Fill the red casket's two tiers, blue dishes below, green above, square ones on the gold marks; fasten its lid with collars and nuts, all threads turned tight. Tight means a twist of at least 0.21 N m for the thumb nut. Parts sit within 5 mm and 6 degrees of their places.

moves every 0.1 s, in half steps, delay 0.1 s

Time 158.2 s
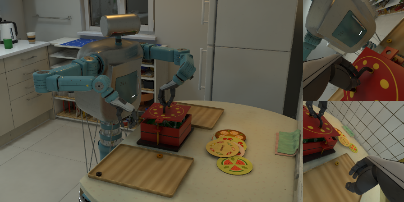C521 R470664611500600500598500482021t515529624i524565625m506565625e377618630 L520666681494599487592501462007t515464624i524442626m506442626e544618743

hold
hold
L499498501
hold
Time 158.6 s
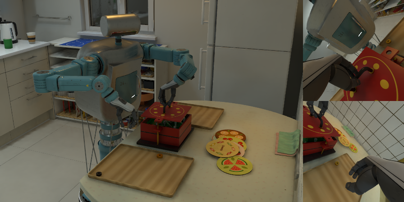C521 R470664611500600500598500482021t515529624i524565625m506565625e377618630 L520665680493599488592501460007t515464624i524442626m506442626e543618743

hold
hold
L501500499500502500500
L501500499500504500500
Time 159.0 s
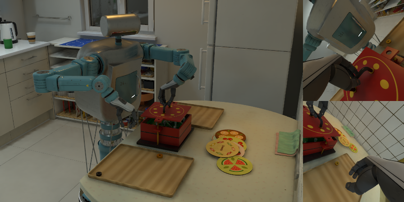C521 R470664611500600500598500482021t515529624i524565625m506565625e377618630 L520665680493599488592501460007t515464624i524442626m506442626e543618743

L500502500500506500500
hold
L500500500500502500500
hold
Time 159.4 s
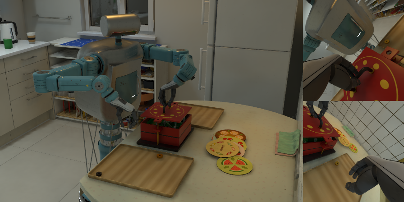C521 R470664611500600500598500482021t515529624i524565625m506565625e377618630 L520666680493599488591501458007t515464624i524442626m506442626e542618742

hold
hold
hold
L500500500
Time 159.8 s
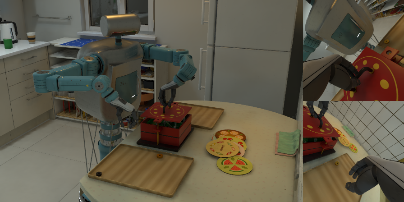C521 R470664611500600500598500482021t515529624i524565625m506565625e377618630 L520666680493599488590501457007t515464624i524442626m506442626e542618742

hold
L499502501
L499500501500500503500
L500500500
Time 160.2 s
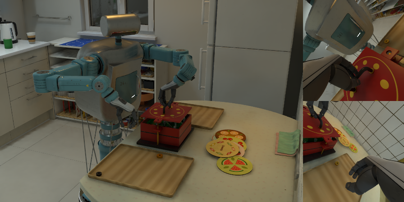C521 R470664611500600500598500482021t515529624i524565625m506565625e377618630 L520667680493599488590501457007t515464624i524442626m506442626e542619742

L500500500
hold
hold
hold
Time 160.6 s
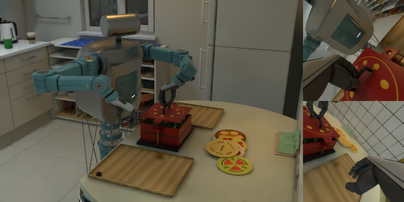C521 R470664611500600500598500482021t515529624i524565625m506565625e377618630 L520667680492599488590502457007t515464624i524442626m506442626e542619742

hold
hold
hold
L503498500
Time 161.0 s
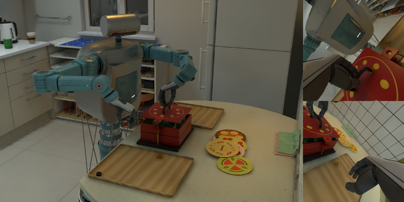C521 R470664611500600500598500482021t515529624i524565625m506565625e377618630 L520667680492599488590502457007t515464624i524442626m506442626e542619742

hold
hold
L499500499
L499502499
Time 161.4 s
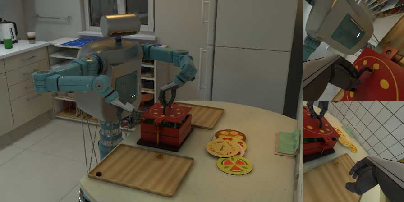C521 R470664611500600500598500482021t515529624i524565625m506565625e377618630 L520667680492599488590502457007t515464624i524442626m506442626e542619742

L500504500
L500504500
L500506500
L499504501
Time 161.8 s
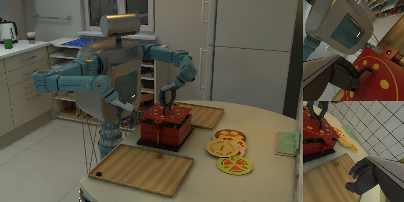C521 R470664611500600500598500482021t515529624i524565625m506565625e377618630 L520668680492599488590502457007t515464624i524442626m506442626e542619742

L499502501
hold
Lt500491497i499505498
hold
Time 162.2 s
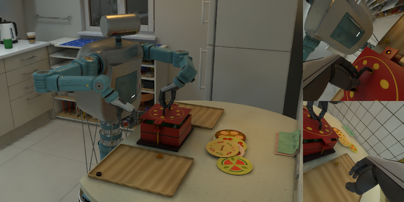C521 R470664611500600500598500482021t515529624i524565625m506565625e377618630 L520669680492599488590502457007t515464624i524442626m506442626e542620742

hold
L500500500
L500504500
L500508500
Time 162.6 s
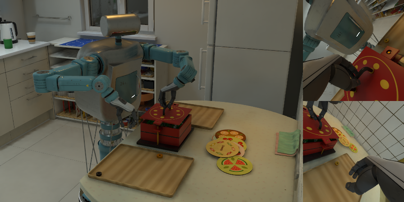C521 R470664611500600500598500482021t515529624i524565625m506565625e377618630 L520669680492599488590502457007t515465624i524443625m506442626e542620742

L500508500
L500510500e500498500
L500510500
L500508500
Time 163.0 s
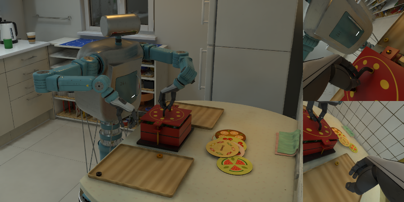C521 R470664611500600500598500482021t515529624i524565625m506565625e377618630 L520671680492599488590502457007t515465624i524443625m506442626e542621742

L500510500
L500510500
L500510500
L500510500
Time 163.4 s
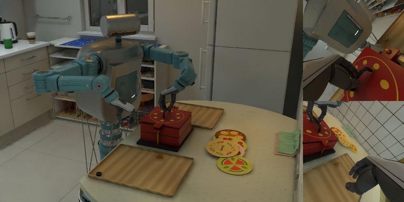C521 R470664611500600500598500482021t515529624i524565625m506565625e377618630 L520674680492599488590502457007t515465624i524443625m506442626e542622741

L499508501
L501504501
L501502501
hold
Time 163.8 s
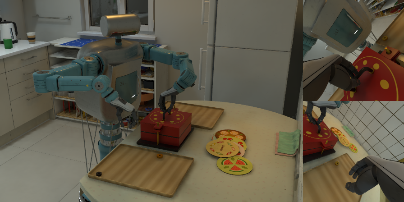C521 R470664611500600500598500482021t515529624i524565625m506565625e377618630 L520675680492599488590502457007t515464624i524443625m506442626e542623742

hold
L500502500t500495499i500502499m500503499
Lt501500500i500500501m500501500
Lt500501500i500499500m500499500
Lt500502500i500498500m500498500
Lt500502500i500497500m500497500
Lt500503500i500497500m500497500
Lt500508500i500492500m500491500
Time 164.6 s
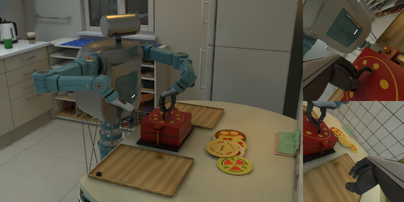C521 R470664611500600500598500482021t515529624i524565625m506565625e377618630 L520675680492599488590502457012t515467624i524440626m506440626e542623742

Li500492500
hold
hold
hold
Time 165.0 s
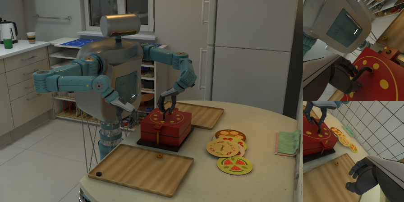C521 R470664611500600500598500482021t515529624i524565625m506565625e377618630 L520675680492599488590502457027t515474624i524432626m506431626e542623742

Lm500500499
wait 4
L500494500
L500486500
L500476500
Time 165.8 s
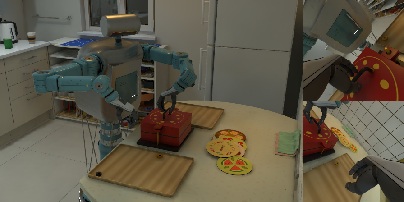C521 R470664611500600500598500482021t515529624i524565625m506565625e377618630 L520674680492599488590502457028t515474624i524431626m506432625e542623742

L500470500
L500470500
L500478500
L500488500
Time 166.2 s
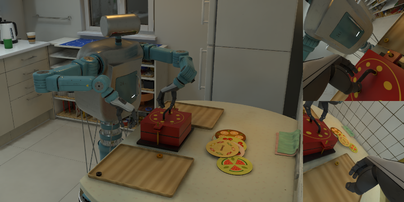C521 R470664611500600500598500482021t515529624i524565625m506565625e377618630 L520668680492599488590502457028t515474624i524431626m506432625e542620742

hold
L500498500
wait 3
Rt500496501i500506502m500496498
Rt500483502i498520503m499485486
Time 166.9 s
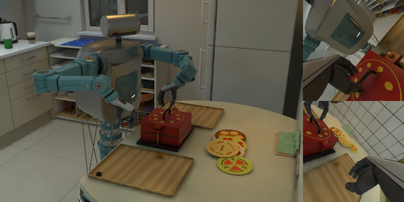C521 R470664611500600500598500482022t515528624i524566625m506564625e377618630 L520668680492599488590502457028t515474624i524431626m506432625e542619742

Rt500469501i496530501m499477467
Rt501467499i493533497m500482459
Rt500473497i494523496m501492467
Ri495512497
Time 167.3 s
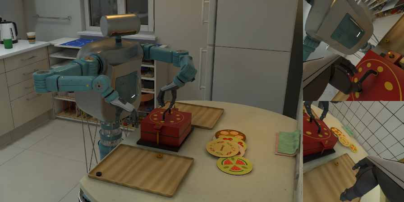C521 R470664611500600500598500482057t515498625i519598626m505542588e377618630 L520668680492599488590502457028t515474624i524431626m506432625e542619742

hold
Rm500501496
Rm500501496
Rm500501497 Lt500504501i499495501m500504498
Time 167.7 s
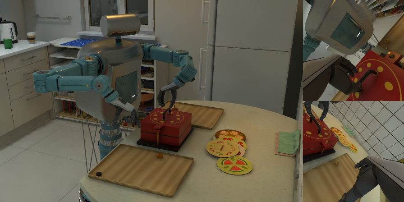C521 R470664611500600500598500482071t515488623i515605624m506543576e377618630 L520668680492599488590502457028t515474624i524431626m506432625e542619742

Lt500515502i497482502m499516487
Lt500528501i497470500m499523470
Lt500532498i494470497m500520459
Lt500525497i494479496m501510464
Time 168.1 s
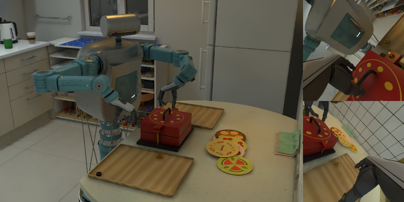C521 R470664611500600500598500482072t515488623i515605624m506543574e377618630 L520668680492599488590502457054t515499626i521404627m505454597e542619742

Li495490497m501503482
Lm501502493
Lm500500496
hold
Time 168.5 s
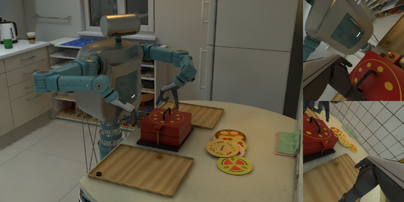C521 R470664611500600500598500482072t515488623i515605624m506543574e377618630 L520668680492599488590502457071t515512623i516394624m506458577e542619742

hold
hold
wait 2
R487500490500496500500t500509501i500496501 L504500516501492499500t500490502i499504502
R471500475500490500500t500514502i500490502 L509500536501482499500t500485502i499510502e541492552
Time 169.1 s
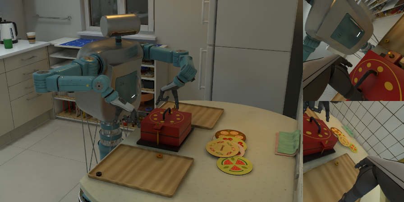C521 R470664610500600500599500483070t515489623i515604624m506543574e376618630 L520668681492599488591502459070t515511623i516395624m506457574e544619743

R449500455500482500500t500515499i500489501 L517500570503466497500t500484498i499511501e566490595
R428500436500474500500t500512495i500487497 L522500598506452497500t500488494i500513498e575492630
R414504425500470500500t500511488i500489492 L526500617506444500500t500490488i500512493e569492656
R411514422499470501500t501511484i500488485 L528500622507440502500t501490485i500513486e552490664
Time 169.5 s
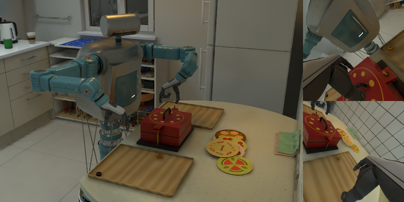C521 R458664600500600501600500497046t515506622i515590624m506543574e373617632 L524668697498599489599501484045t515493621i515410624m506457574e554618760

R417540427499472501500t501509487i501489485 L528500622507438502500t501490488i501511485e532490666
R429568438499474501500t501508492i501490490 L528502622508438503500i502510489e512492669
R453594457499482501500t500504497 L528508622508440503500i501508495
R475610477499490501500t500503499 L530514621508440503500t501495499i501502499
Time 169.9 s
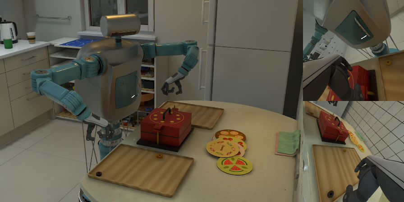C521 R441678585500600501599500517026t516518607i516575608m506543574e374619631 L530668726501600494594501533026t516482607i517426608m506457574e561616803

R489616491i500499499 L529530617508442503500t500498499i500501499
R496610498t500503499i500497499m500500499 L524548609507446504500t500497499i500502499m500500499
R499592499t500504500i500498500m500501500 L519574587506458503500t500500499i500502500m500499500
R499572499t500501500i500498500m500500499 L516596563504470502500t500501500i500501500
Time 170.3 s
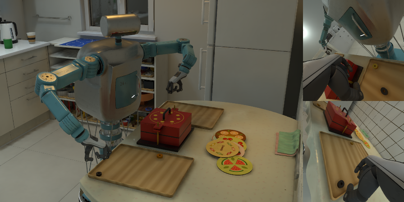C521 R440700584499600500598500519022t516521606i517572607m506543574e380623628 L536678748501600498575501567022t516479606i517428607m506457574e550620832

R500550500m500500501 L509608533504484502500t500498500i500502500m500500499e487524518
R501532501i500499500m500499500 L503608511t500499500i500500501m500501500e506522489
R500514500t501502499i501496499m500500499 L501594501i500502500m500500499e512522480
R500504500t500501500i500499500m500501500 L500576500499500499500t501499500i500499500m500500501e509522483
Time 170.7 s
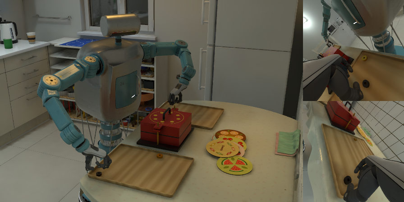C521 R440708584499600500598501519021t516521606i517571607m506543574e382625627 L537700752499600500570500572021t516478606i517429608m506457574e550625833

Rt501501500i500501500m500501500 L500550500
Rm500500501 L500530500i500499500
L500514500
hold
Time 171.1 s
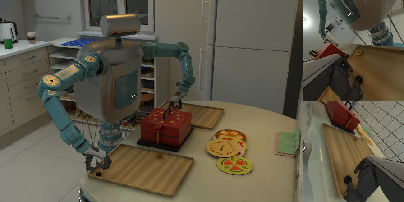C521 R440708584499600500598501519020t517522606i517571607m506544574e382625627 L537708752500600500570500572020t517477606i517428608m506457574e551628831

hold
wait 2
R500496500t499494500i499506500
R500488500t498489507i498511507
R500478500t498486513i498516515
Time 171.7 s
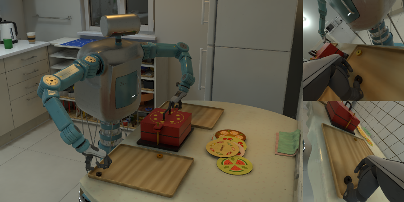C521 R440706584499600500598501519027t517518608i516576609m506544574e382624627 L537708752500600500570500572020t517477606i517428608m506456574e551628831

R503470500t500487515i499513515
R510468499500500492500t499492510
R516474502503500483500t500497505
R518486502503498480500
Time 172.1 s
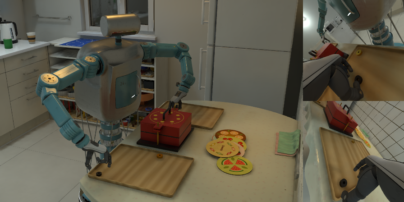C521 R442700584505600501598495519047t515505622i515590624m506544574e380623628 L537708752500600500570500572020t517477606i517428608m506457574e551628831

R518496502505500482500t500499501
R517500500503500486500
R513500499502500487500
R508500500502500490500
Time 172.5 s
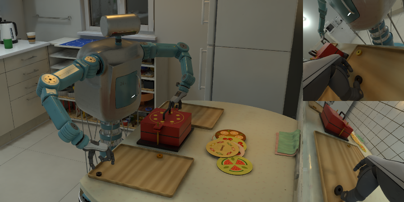C521 R446700584516599503597483519047t515504623i515590624m506544574e381624627 L537708752500600500570500572020t517477606i517428608m506457574e551628831

hold
hold
hold
R501508499
R503514500
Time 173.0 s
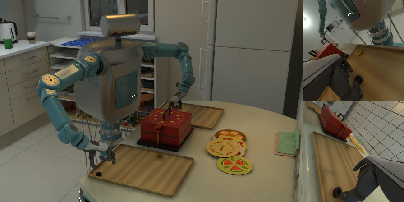C521 R446700584518598503596481519048t515504623i515590624m506544574e382625627 L537708752500600500570500572020t517477606i517428608m506457574e551628831

R501518501500500497500
R500516500
R500514500500500500500
R500508500
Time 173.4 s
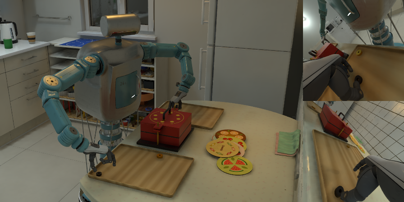C521 R447703584520598503596480519048t515504623i515590624m506544574e383626627 L537708752500600500570500572020t517477606i517428608m506457574e551628831

R500504500
hold
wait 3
R500502500
R500504500
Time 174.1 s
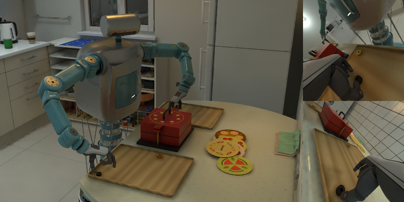C521 R447704584519598503596481519048t515504623i515590624m506544574e383626627 L537708752500600500570500572020t517477606i517428608m506457574e551628831

R500506500
R499506501
R499506501
R500504500
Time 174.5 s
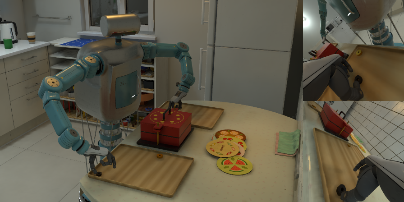C521 R446705584519598504596481519048t515504623i515590624m506544574e384627626 L537708752500600500570500572020t517477606i517428608m506457574e551628831

R500504500
hold
R500502500
hold
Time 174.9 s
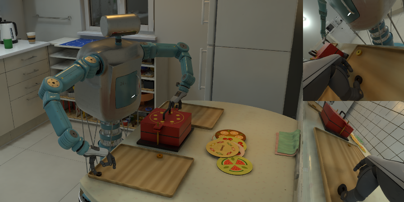C521 R446706584519598503596481519048t515504623i515590624m506544574e384627626 L537708752500600500570500572020t517477606i517428608m506457574e551628831

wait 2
R503500503
R507502504
R511504506
R514504509
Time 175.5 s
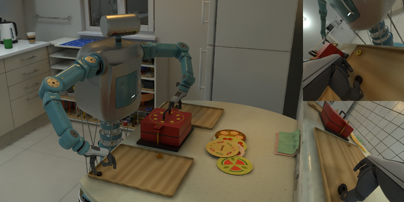C521 R447706585519598503596481519048t515504623i515590624m506544574e384627626 L537708752500600500570500572020t517477606i517428608m506456574e551628831

R517502509
R518500510
R520498512
R518494510
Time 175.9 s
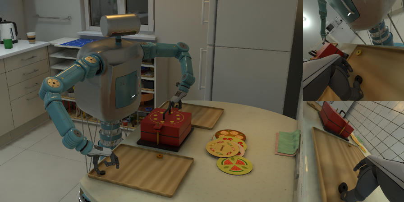C521 R451707587519598504596481519048t515504623i515590624m506544574e384627626 L537708752500600500570500572020t517477606i517428608m506457574e551628831

R511486506
R503482503
R500488500
hold
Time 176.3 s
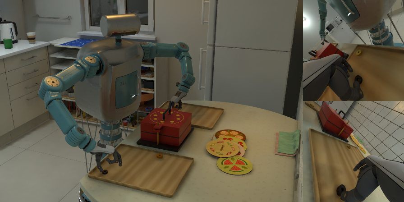C521 R453704588519598503596481519048t515504623i515590624m506544574e383626627 L537708752500600500570500572020t517477606i517428608m506457574e551628831

hold
R500500500
hold
R497496500500500503500t500503496i500494492
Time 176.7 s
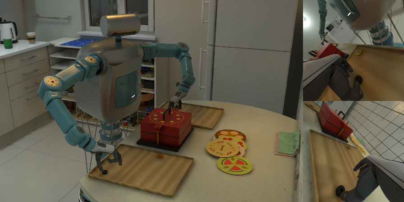C521 R453704588519598503596481519048t515504623i515590624m506544574e383626626 L537708752500600500570500572020t517477606i517428608m506457574e551628831

R492492500500500508500t500509489i501489484
R483494500498500516500t500512484i501489485
R472504499497500523500t501511487i502490491
R470510498495500524500t501510492i500497497
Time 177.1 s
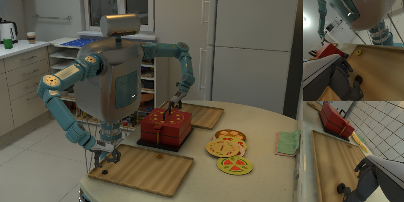C521 R450703588511599503598489519031t516514611i516577609m506544574e382625627 L537708752500600500570500572020t517477606i517428608m506457574e551628831

R477510497495500518500t500502497i500497499
R487506498498500510500t500504499i500497500
Rt500500499i500498500m500500499
Rm501500500
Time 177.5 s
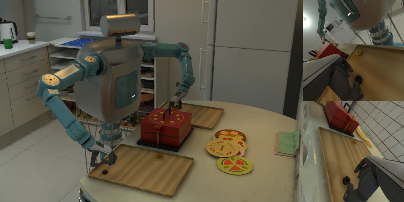C521 R445705587500600500598500519022t516521606i517572608m506544574e382624627 L537708752500600500570500572020t517477606i517428608m506457574e551628831

Rt500499500i500499500m501500500
Rt500501500i500497499m500500499
Ri500499500m499500500
Ri500498500
Rt501501500i500501500
Ri500501500
hold
R500502500 L500502500
